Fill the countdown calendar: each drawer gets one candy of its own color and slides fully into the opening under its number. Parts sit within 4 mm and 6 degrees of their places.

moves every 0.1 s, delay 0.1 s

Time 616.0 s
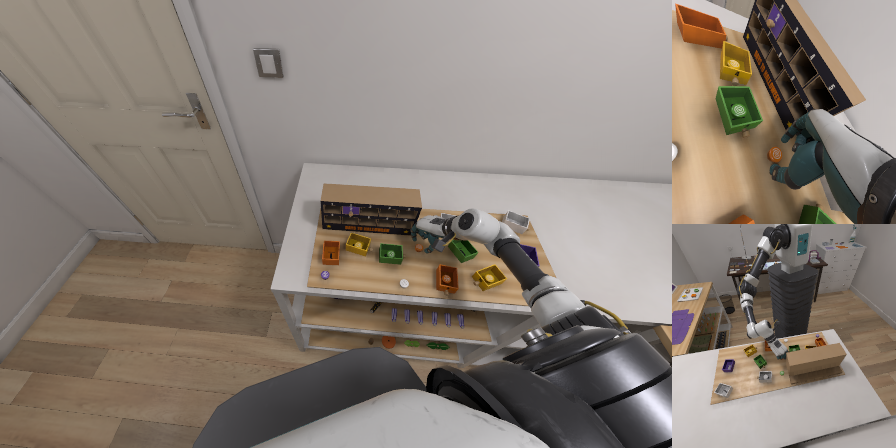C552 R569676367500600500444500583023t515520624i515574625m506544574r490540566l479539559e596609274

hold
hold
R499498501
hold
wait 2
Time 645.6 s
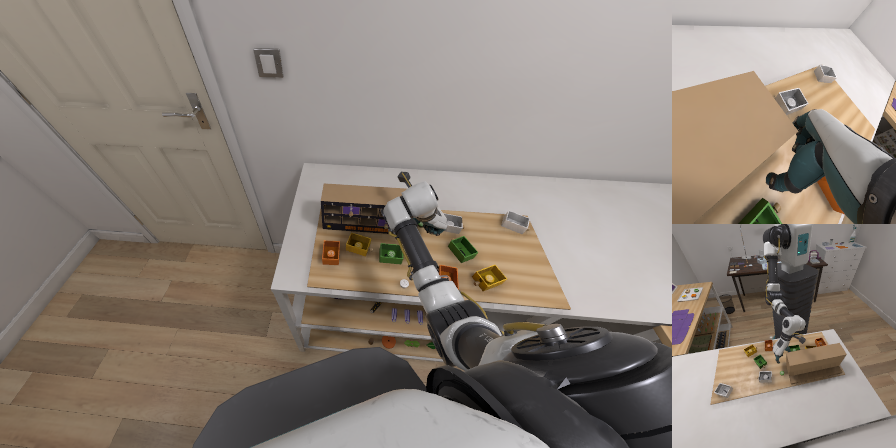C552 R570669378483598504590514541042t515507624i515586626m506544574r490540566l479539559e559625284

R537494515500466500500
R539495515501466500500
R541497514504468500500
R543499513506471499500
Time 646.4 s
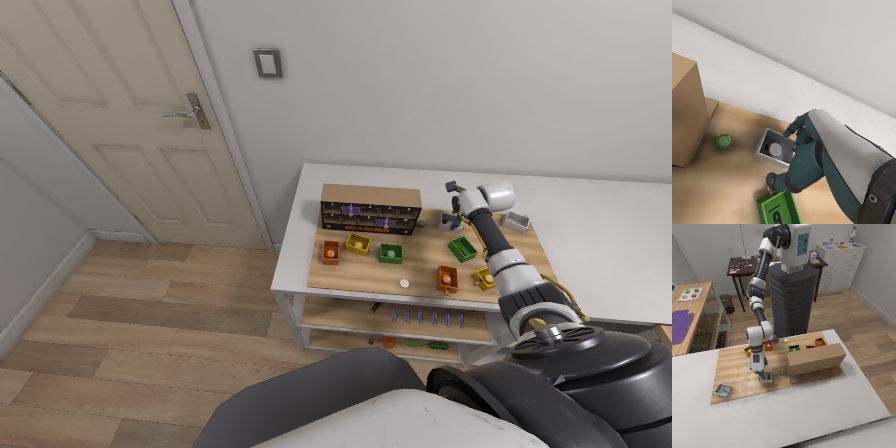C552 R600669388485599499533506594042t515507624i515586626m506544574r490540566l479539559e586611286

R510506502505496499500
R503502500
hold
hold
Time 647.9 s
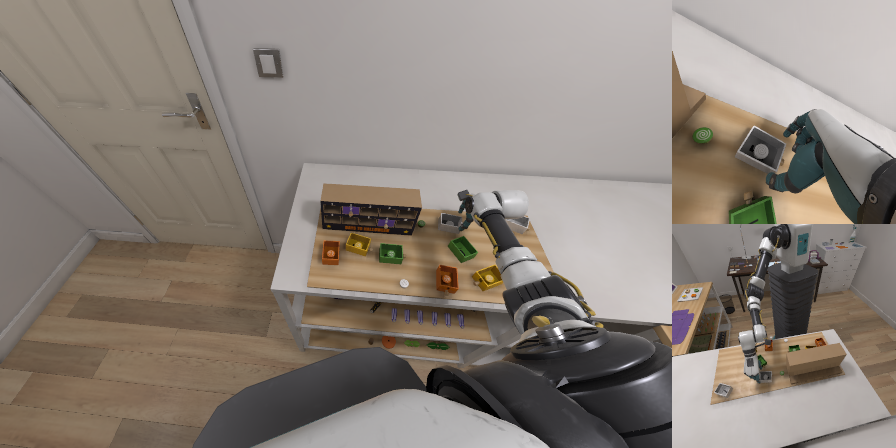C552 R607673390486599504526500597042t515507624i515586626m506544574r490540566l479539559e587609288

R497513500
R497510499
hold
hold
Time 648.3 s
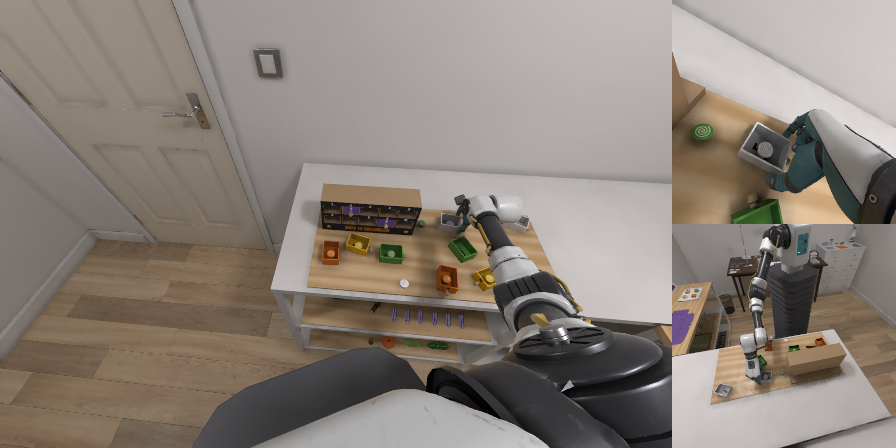C552 R606678391486599504526500597042t515507624i515586626m506544574r490540566l479539559e583610290

R499498499
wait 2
Rt499512500i500489500
hold
Rt500512500i500489500
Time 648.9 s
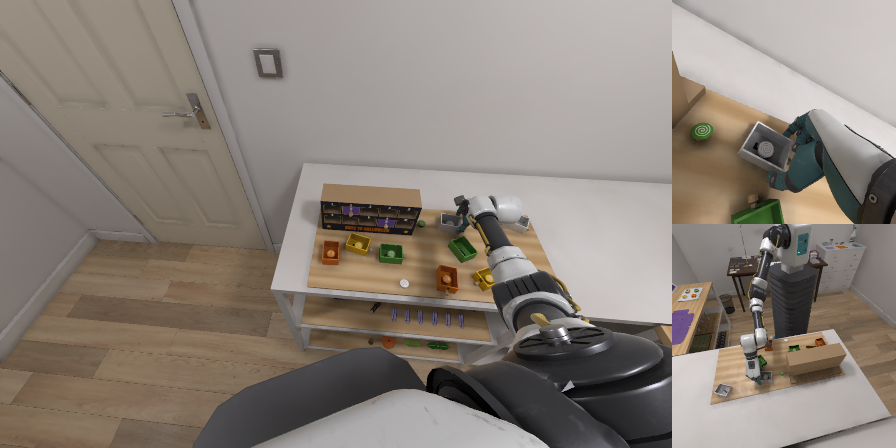C552 R606678391487599504526500597035t515513624i515581626m506544574r490540566l479539559e583610291

Rt500498500i500499500
Rt501503500i501493499m500500499r500500499
Rt501509499i502488498m500500497r500500497l501500498
Rt501514498i502486498
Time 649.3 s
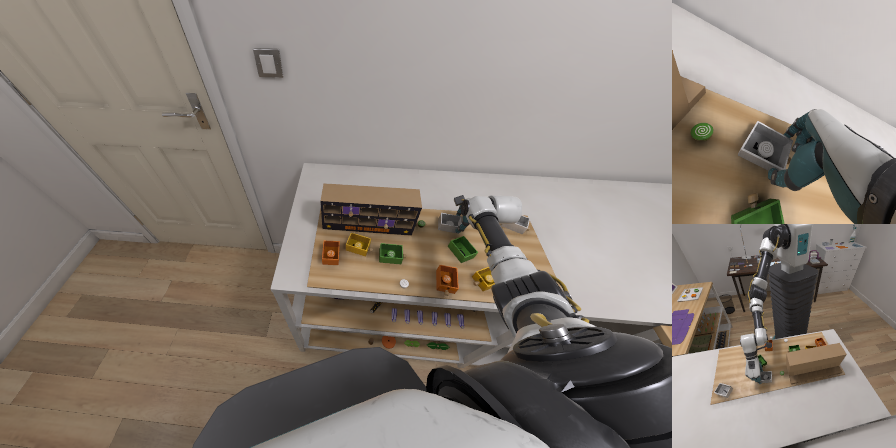C552 R606678391487599504526500597031t515514625i515577625m506544574r490540566l479539559e583610291

Rm500500497r500500497l501501497
R499493498t501516498i501485498m500500497r500500497
R499484498499501502500m500500497r500500497l501500498
R495477497499505504500m500500497r500500497l500500498
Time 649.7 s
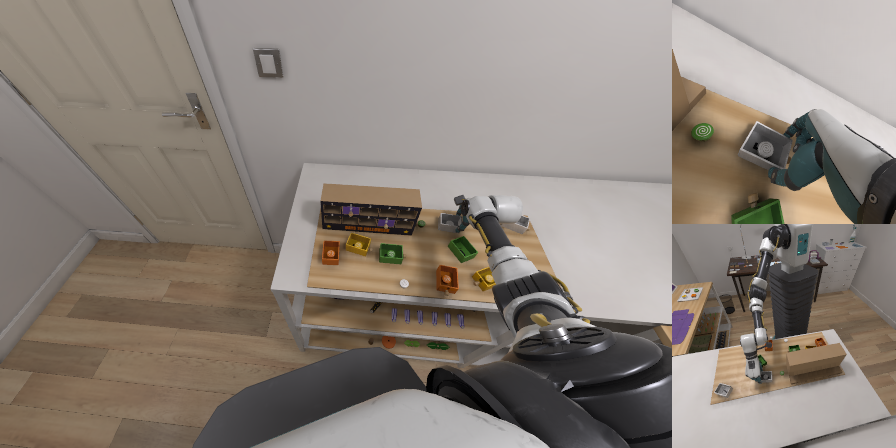C552 R606677391486599504526500597030t515515624i515577625m506544570r490540562l479540556e583610290

R488476495500512506500
R480481489500518506500m500500497r500501497l500500498
R474486484500522504500
R471490478500525502500m500500497r500501497l500501498
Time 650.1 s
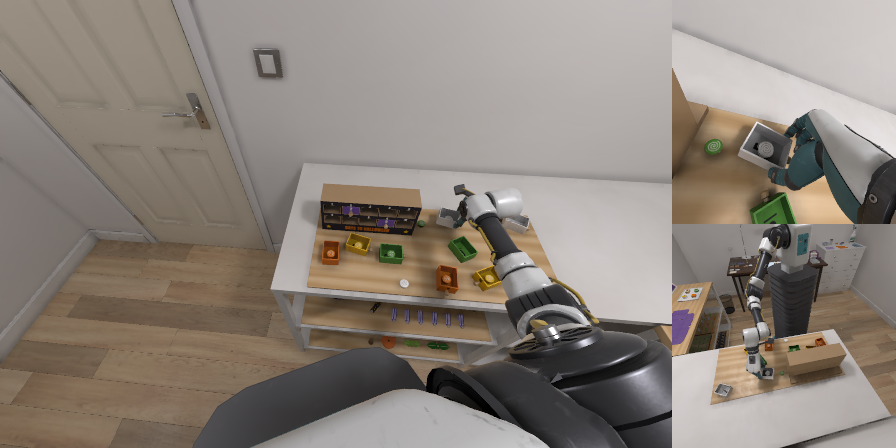C552 R601670388480598506542503591030t515515624i515576626m506544566r490540559l479540554e587611285

R469494473500528502500
R469495468500531501500
R469495465500533501500m500501498r500501499l500501499
R468494464500534500500
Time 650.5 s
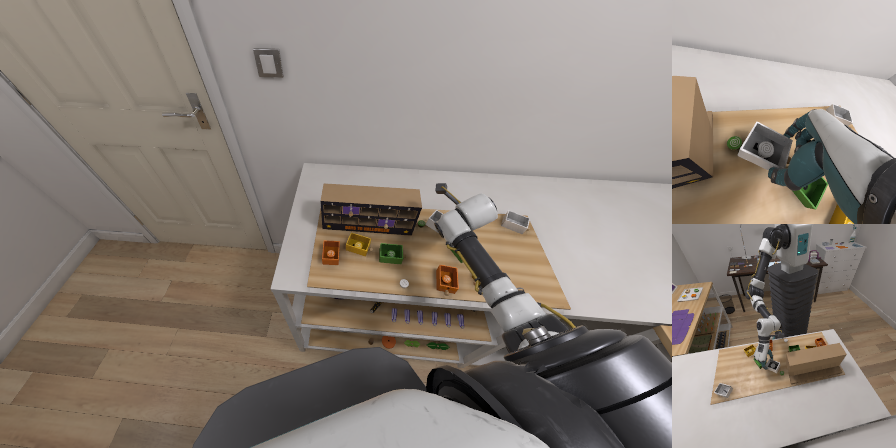C552 R590667378482597513572504569030t515515624i515576626m506544564r490541557l478541552e586617274

R465492464500535500500
R459488468499534499500r499502499
R452484474499533499500
R448480483498530499500
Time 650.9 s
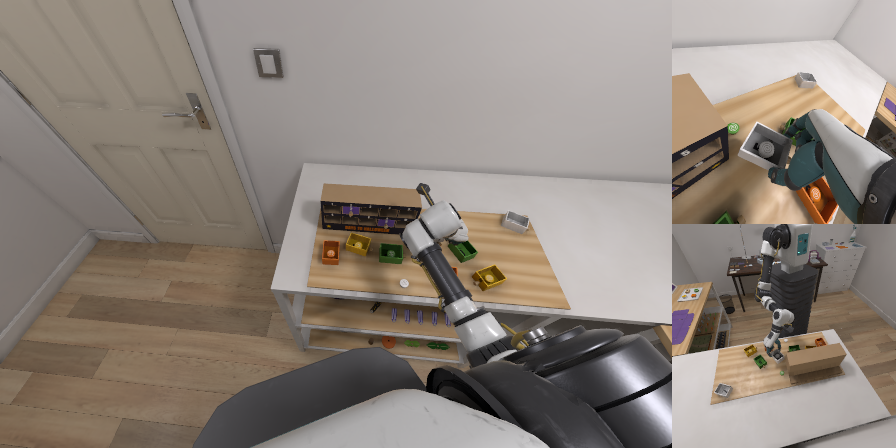C552 R577664366490597520595503531030t515515624i515576626m506545563r490542556l478541551e572627268

R446478492498527499500
R452478501497522498500
R463483508497516498500
R478489510497509498500
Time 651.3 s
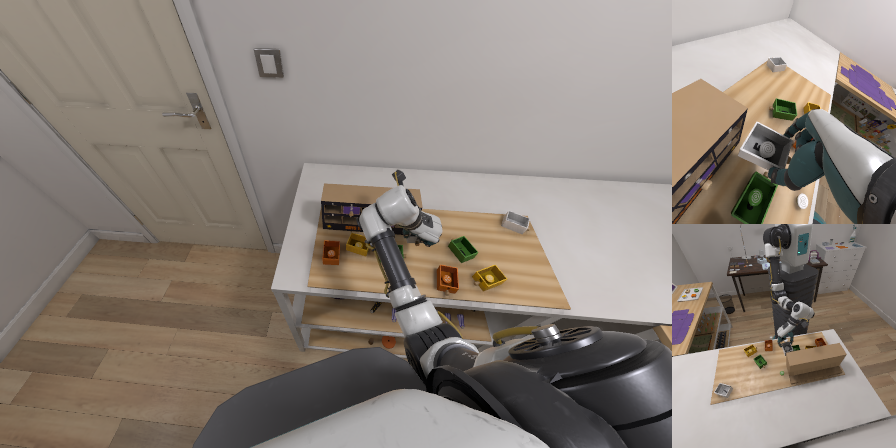C552 R559656363499598520600501497030t515515624i515576626m506545563r490543556l478541551e546631275

R489494506498504499500
hold
hold
hold
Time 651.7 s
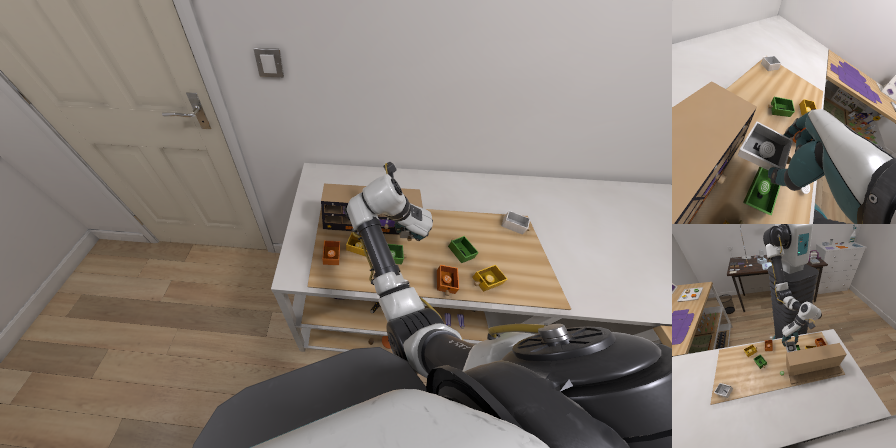C552 R555655365502598518600500491030t515515624i515576626m506545563r490543556l478541551e538628281

R499498499499499501500
R501497501495497502500
R503496504491495502500
R504495506489494502500
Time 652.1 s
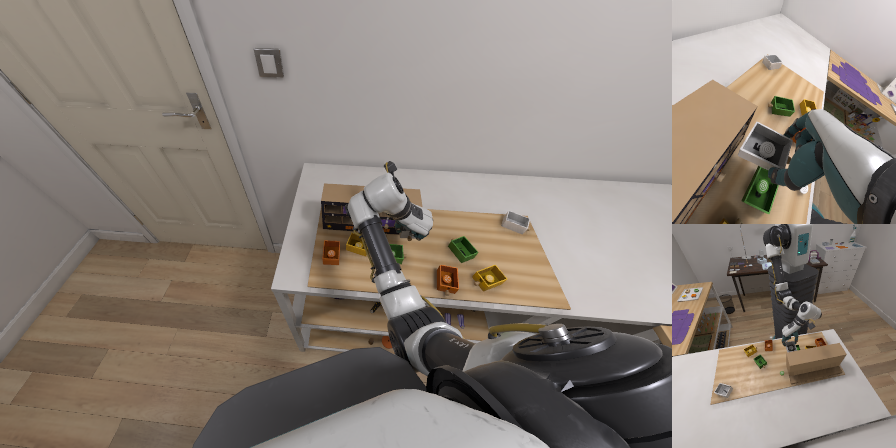C552 R556654365500599514600501493030t515515624i515576626m506545563r490543556l478541551e539628282

R503495505489495502500
R503493504490495502500
R502493503492496502500
R501495503496497501500
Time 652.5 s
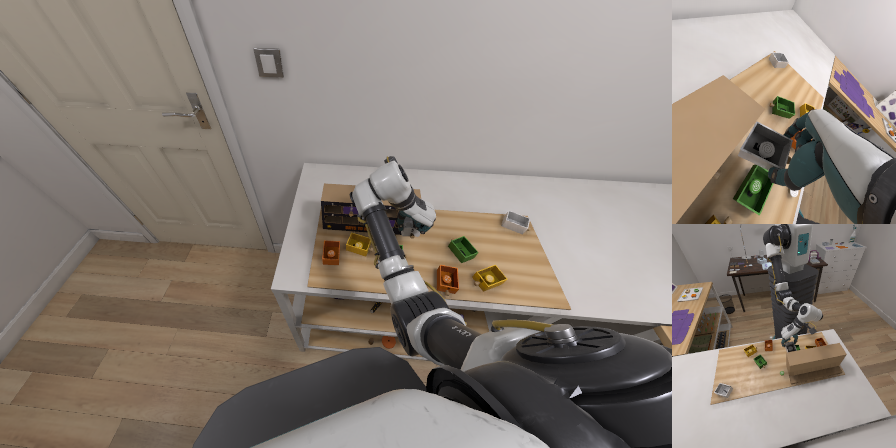C552 R557653367497600500600503500030t515515624i515576626m506545563r490543556l478541551e540625288

R500496502
R501496501
R502495501
hold
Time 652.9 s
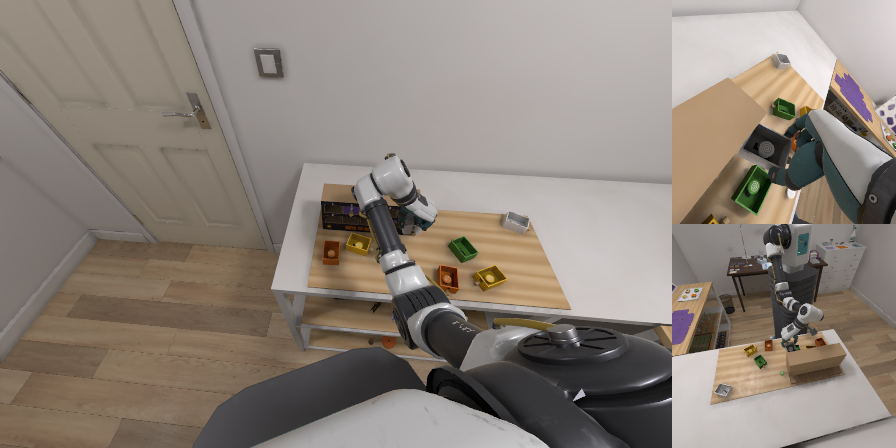C552 R558652368496600498600504502030t515515624i515576626m506545563r490543556l478541551e541623291

R500498500502500500500
R500500500506500499500
R499502499509500499500
R499504499510501499500
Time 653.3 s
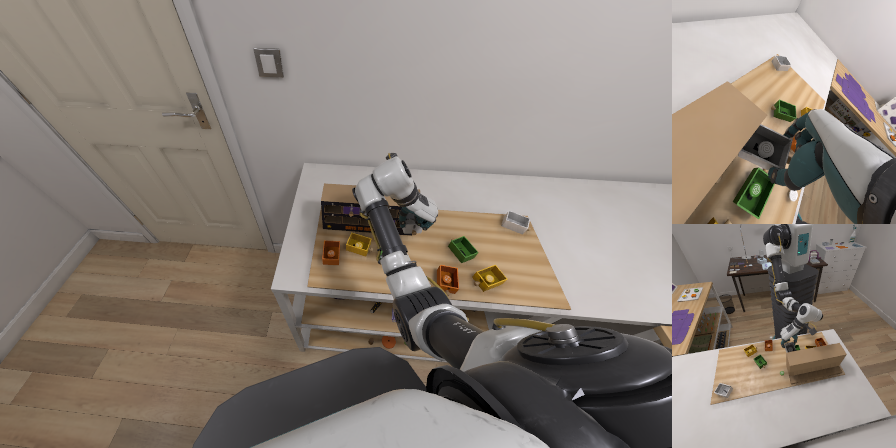C552 R558652369497600502600503502030t515515625i515576626m506545563r490543556l478541551e541624290

R498504500510503499500
R498504501509503499500
R497503502507504499500
R497502503505504499500
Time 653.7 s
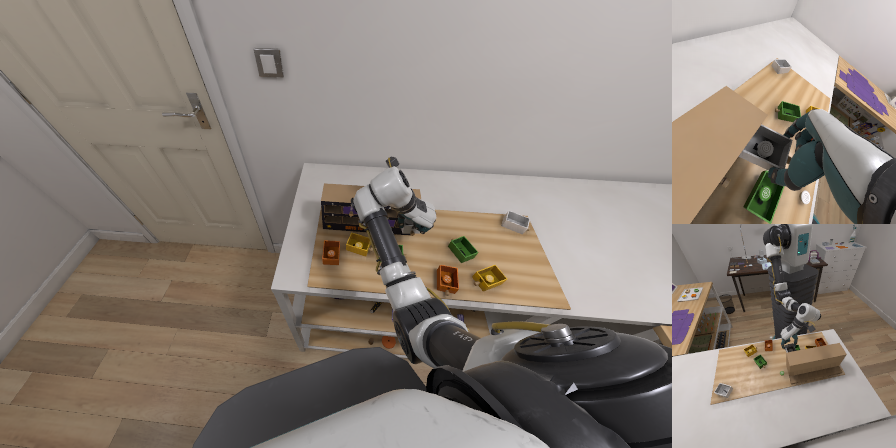C552 R558654370498599514600502499030t515515625i515576626m506545563r490543556l478541551e541626286

R497500504503505499500
R498499505502504500500
R498498505501503500500
R499498506500502500500
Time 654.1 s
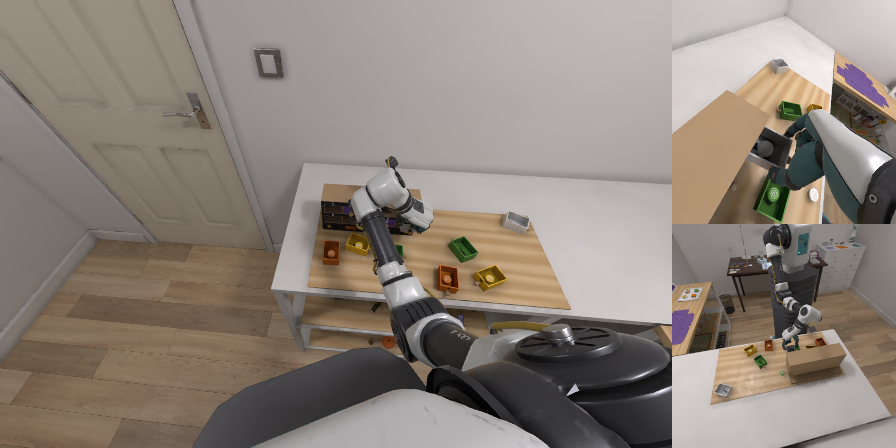C552 R557655372500598518600501494030t515515625i515576626m506545563r490543556l478541551e540626286

R499498506500502500500
R499498505500502500500
R499498505
R499498505
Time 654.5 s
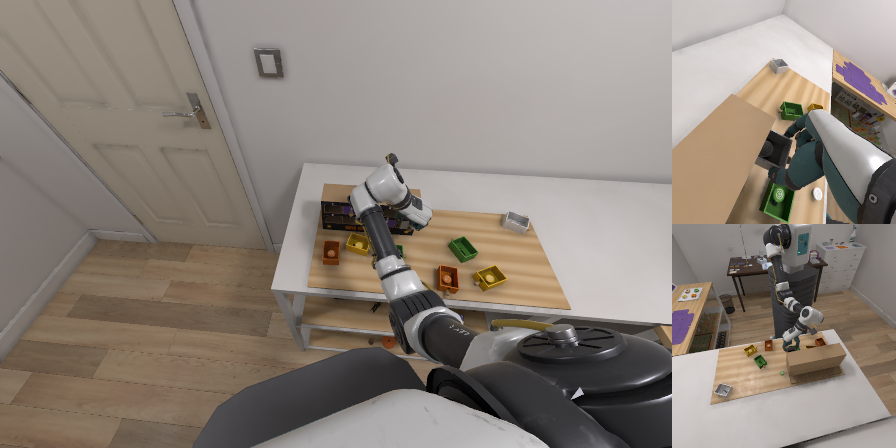C552 R557655374500598518600501491030t515515625i515576626m506545563r490543556l478541551e539624289

R499498505
R500498505
R500498504501501500500
hold
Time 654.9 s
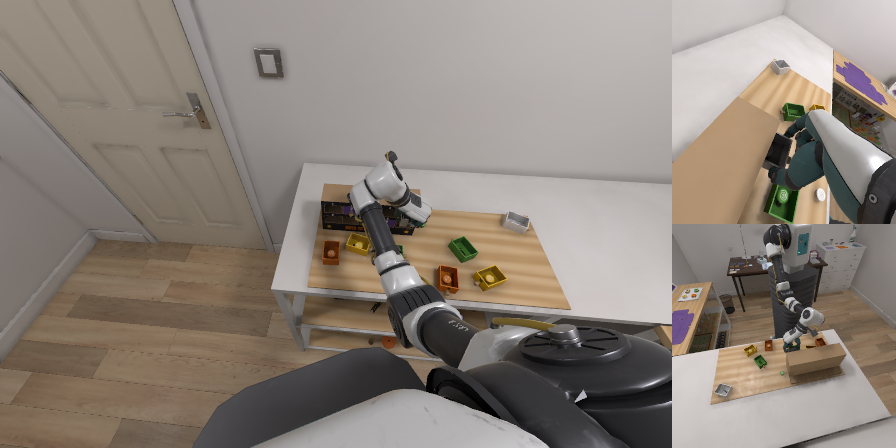C552 R557655377500598518600501491030t515515625i515576626m506545563r490543556l478541551e538623291

hold
hold
Rt500511498i501489498
Rt500504500i500496500
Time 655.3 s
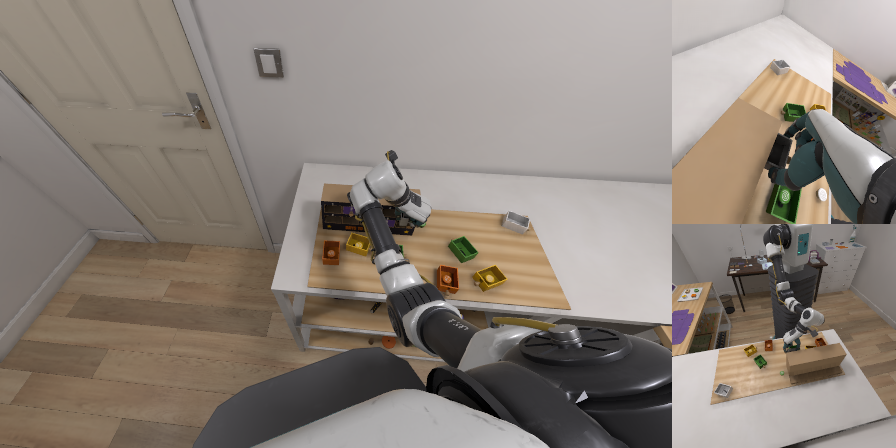C552 R557655377500598519599501490030t515515624i515576626m506545563r490543556l478541551e538623291

Rt500499500i500501500
Rt500497500i500503500
Rt500495500i500505500
Rt500492500i500508500m500499505r500498504l500499502
Rt500495500i500506500m500499506r500499503l501498505
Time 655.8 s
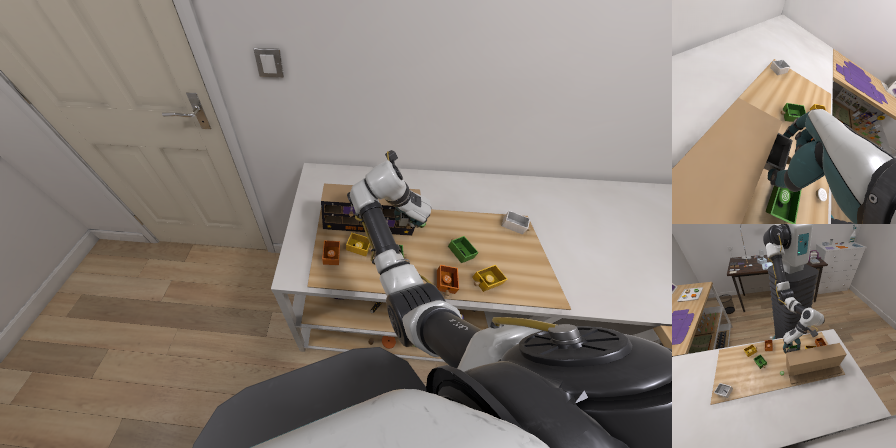C552 R557655377500598519599501490035t515512625i515580626m506545563r490543556l478541551e538623291

Rt500498500m500500506r500498507l500499504
R499498498t500501500m500500506r500500504
R499499492m500500506r500500504l500500502
R499500485r500500502
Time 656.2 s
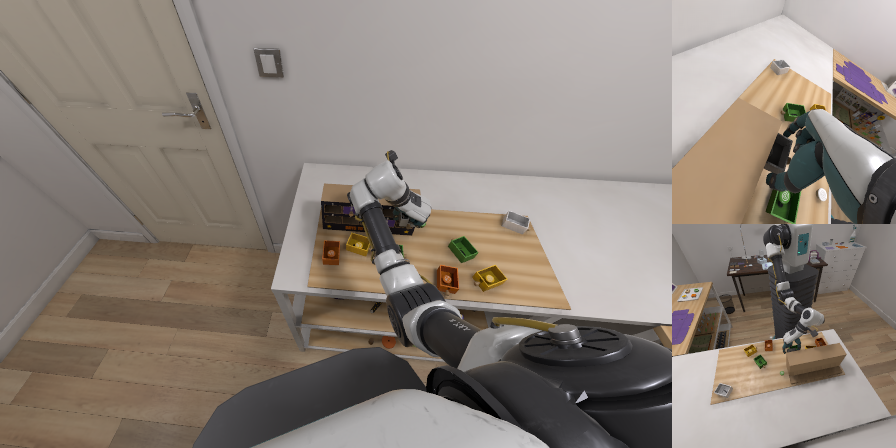C552 R557655377500598519599501490042t515508625i515586626m506544570r490541562l478540555e538623291

R503503477r500500502l501500502
R508505475r500500502l501500502
R516506480
R521505489r500499501
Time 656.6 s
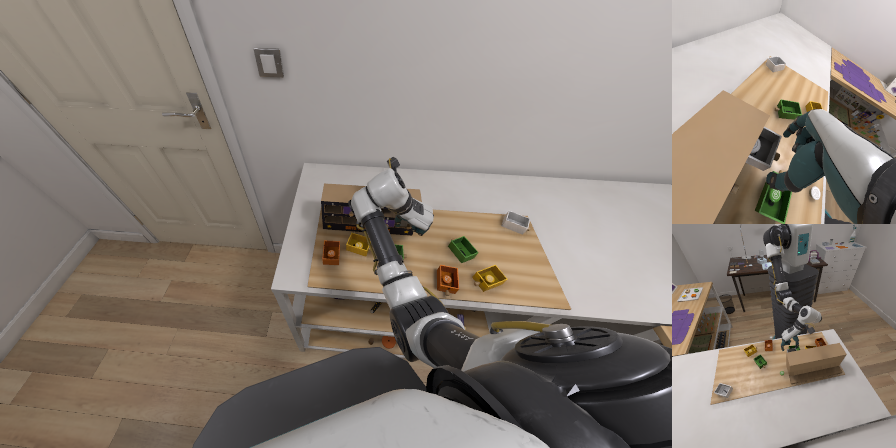C552 R558657370500598519599501490041t515508625i515586626m506544574r490541565l478540558e541626285

R519502500r500499501l500499501
R513501507
R506498516
R502498521
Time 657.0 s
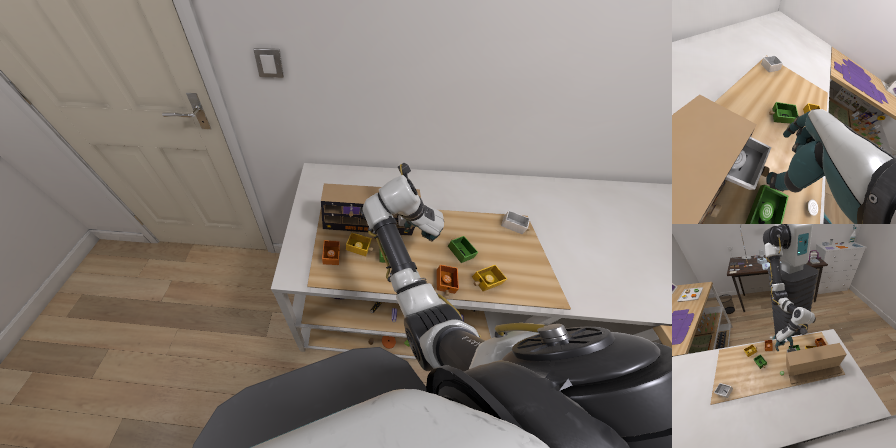C552 R565659369500598519599502490041t515508625i515586626m506544574r490540566l478539559e546627284

R501498519
R501498514
R500498507
R500498502500500500500
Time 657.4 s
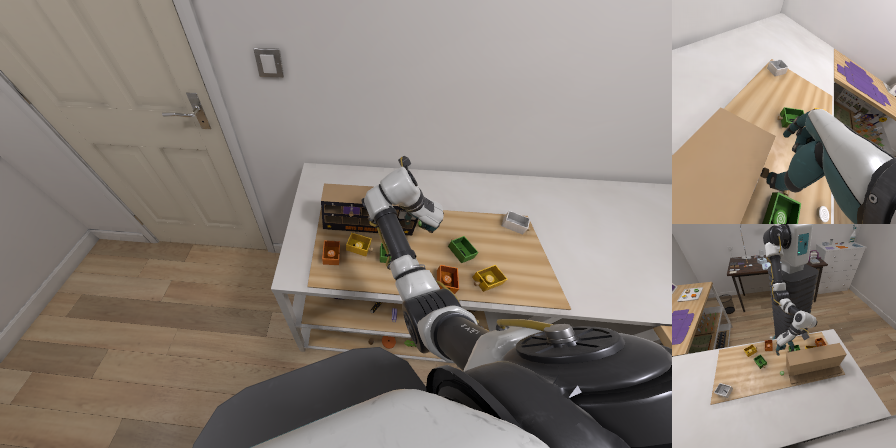C552 R566659376500598518599501490041t515508625i515586626m506544574r490540566l478539559e546624290

R499498499
Rt501500500
R499498499
R499497495t500510500i500489500
R498496487t500511500
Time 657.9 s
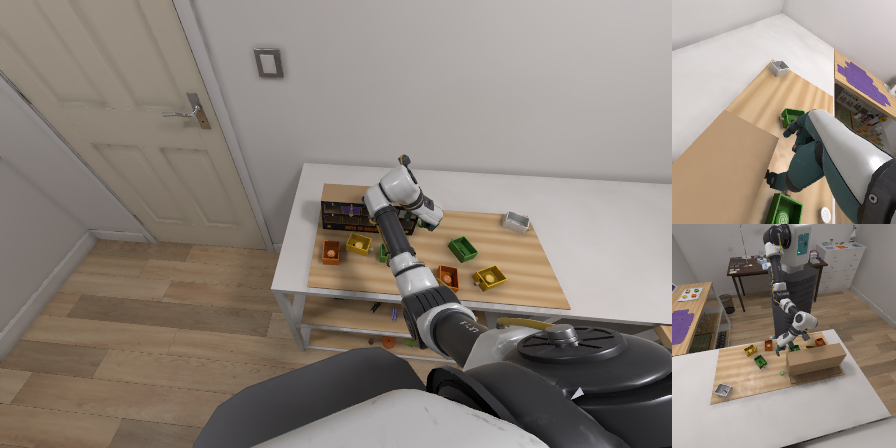C552 R566658377500598518599501490041t515508625i515586626m506544574r490540566l478539559e546623291

R500496483498495501500t500505500i500494500
R503498486494485502500t501504499i501496499r500500499
R508501495491476504500t500502500i500498500r501500500
R509504503489471504500t500503500r501500500
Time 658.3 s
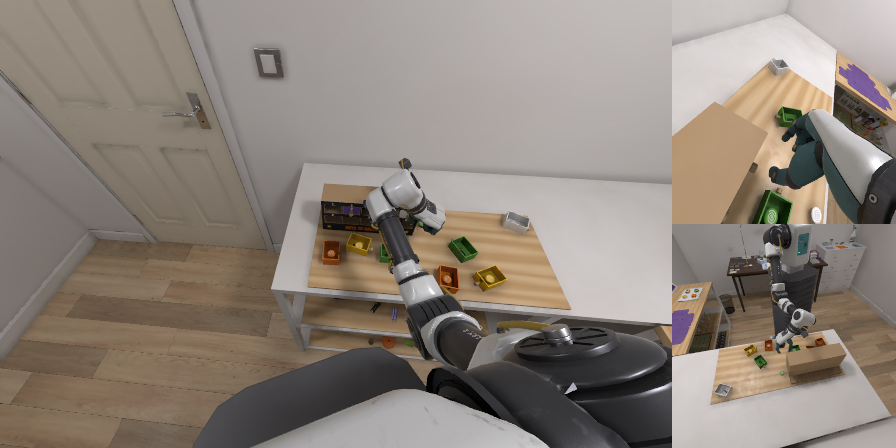C552 R566658372498599515600502498028t515517624i515576626m506544574r490540566l478539559e548626286

R510505508489468504500t500502500i500496500r500501500
R509505511490467504500t501509498i501490498m500500497r499500498l501501498
R509505512492467504500t500501500i500500499m500500501r499500500l501500500
R508505512493467503500t500499500i500503500m500500501
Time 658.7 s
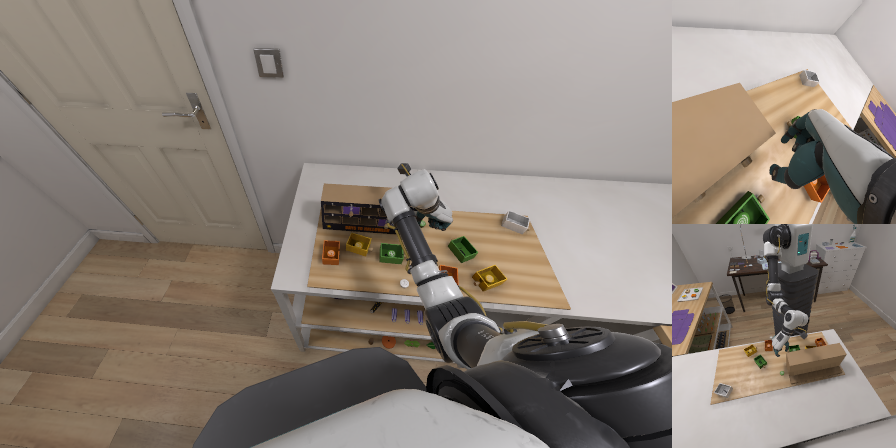C552 R570660374490599498592510537021t515521624i515571625m506544573r490541565l478539559e557625286

R508505512494466503500
R507505513496466503500
R507505514498466503500
R506506514500466503500
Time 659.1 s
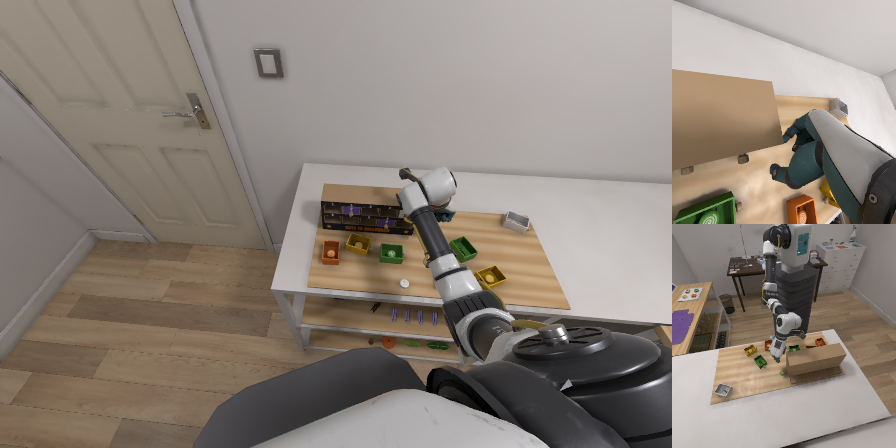C552 R573663379490598484567518572023t515520624i516573625m506544574r490540566l479539559e565622287

R506507514502466503500
R505507514504467502500
R503509514506468502500
R501510514508468502500
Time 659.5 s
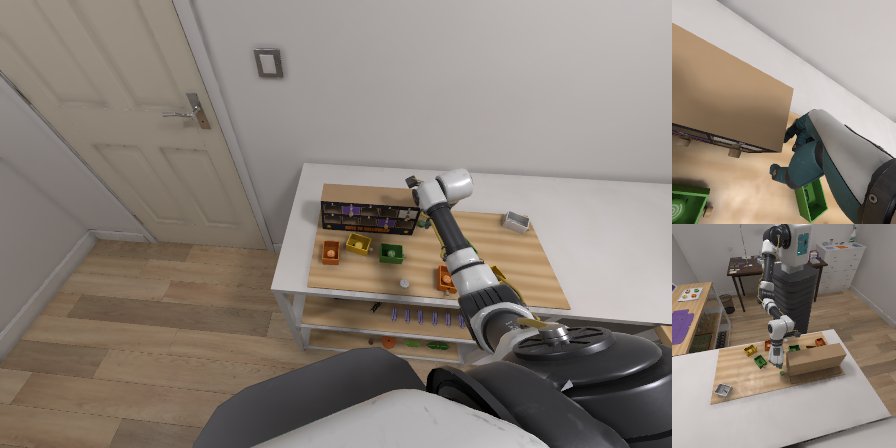C552 R576666384494598482528519594023t515520624i516574625m506544574r490540566l479539559e571618289

R500512514510470501500
R499513513512474500500
R498515511511479499500
R498514507509485499500
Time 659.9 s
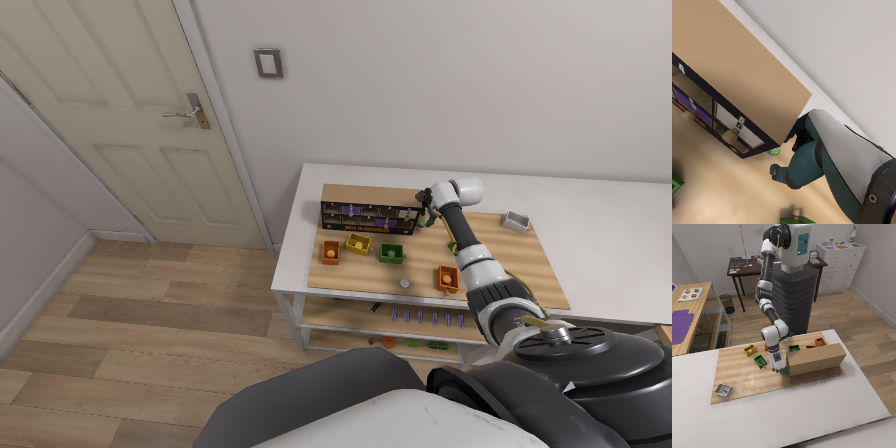C552 R576671390498600492489508599023t515520624i516574625m506544574r490540566l479539559e574616290

R497511504506491499500
R498505501
R499500500501499500500
R500498499
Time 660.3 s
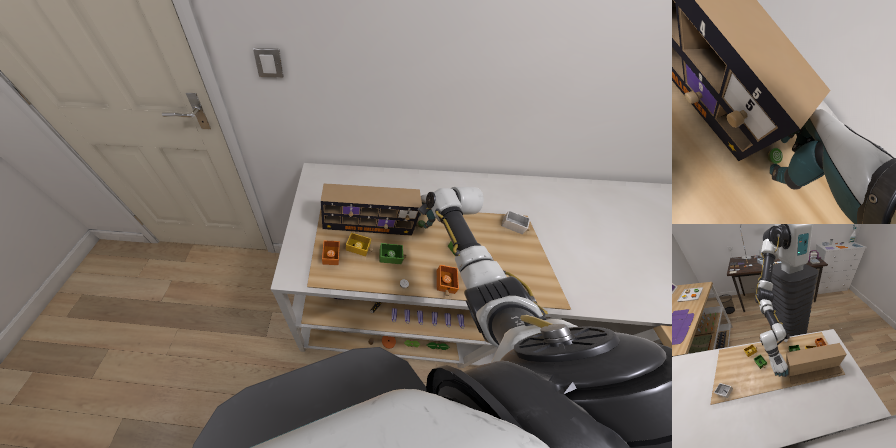C552 R575676393500600500475500597023t515520624i516574625m506544574r490540566l479539559e573616291

hold
hold
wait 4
R501504499
R501510499499500500500
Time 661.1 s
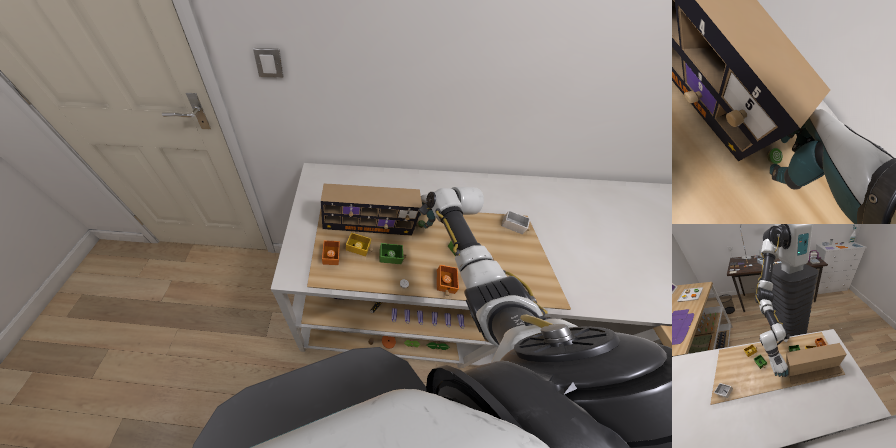C552 R576676393500600501475499597023t515520624i516574625m506544574r490540566l479539559e573616291

R501512499
R499508499
R499504499
hold
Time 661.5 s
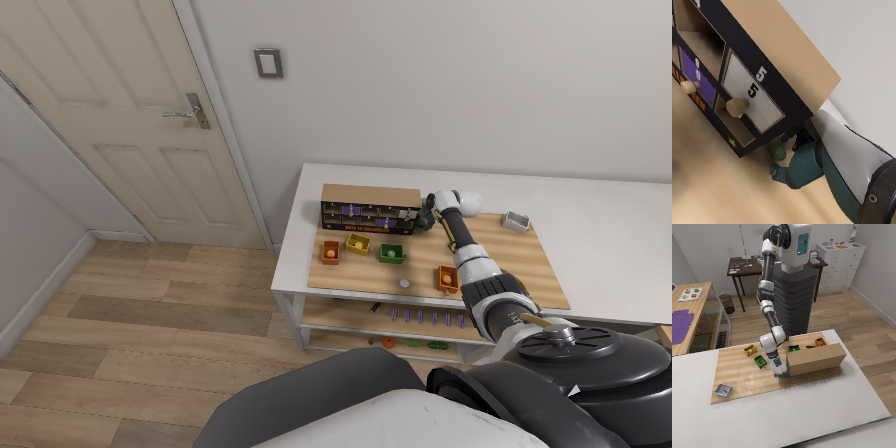C552 R576681393500600499475500597023t515520624i516574625m506544574r490540566l479539559e571615293

hold
Ri499500500
hold
Rt500511500i500489500
hold
Rt500505500i500494500
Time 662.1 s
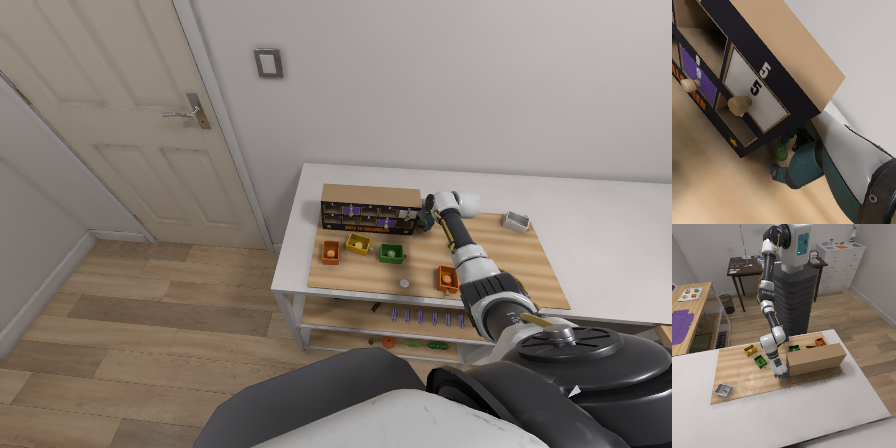C552 R576681393500600500475500597021t515522624i515572625m506544574r490540566l479539559e571615293

Rt500504499i500496499m500500498r500500499l500500499
Ri501495499m500500497r500500497l500500498
Rt501505499m500500497l501500497
R499493499t500504499i501495499m500500497r500500497
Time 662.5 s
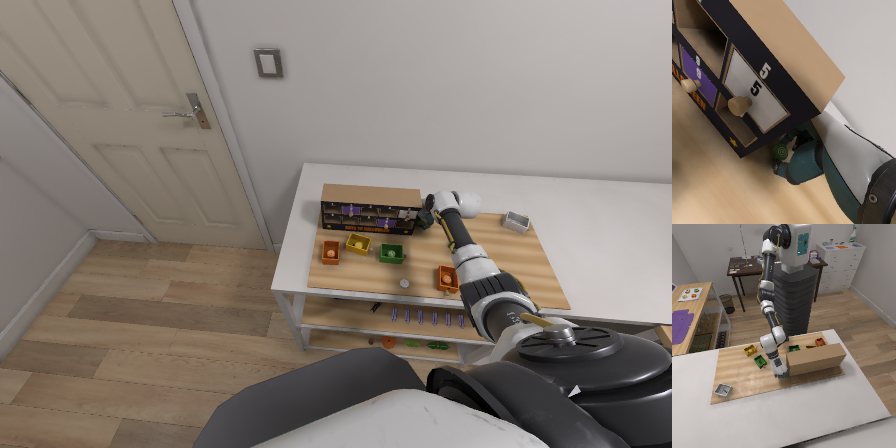C552 R576681393500600500475500597011t515529624i515566625m506544573r490540565l479539558e571615293

R499484498m500500497r500500497l501501497
R506475493500495499500t500505499m500500497
R517471484499488499500i500495499m500500497r500501498l500501498
R527473474498480500500m500500497r500501498
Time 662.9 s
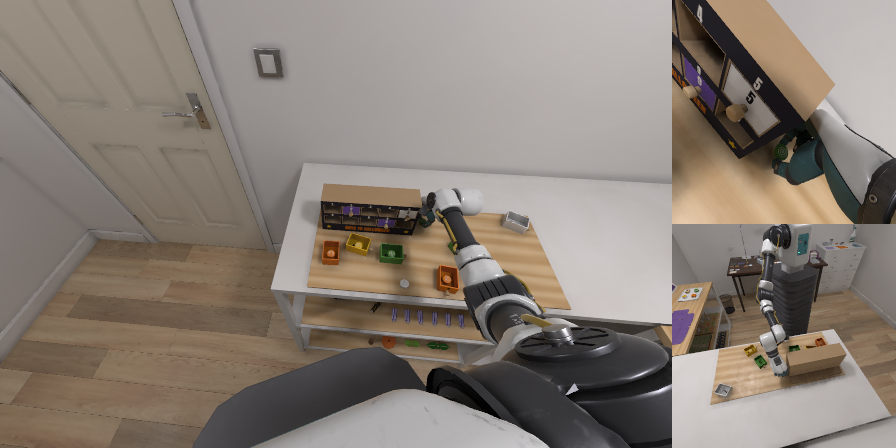C552 R577677393500600500474500596011t515529624i516565625m507544569r490540561l479540555e574615291

R531479467497475500500
R533485464498473500500
R534488462499472501500
R533492462500473501500
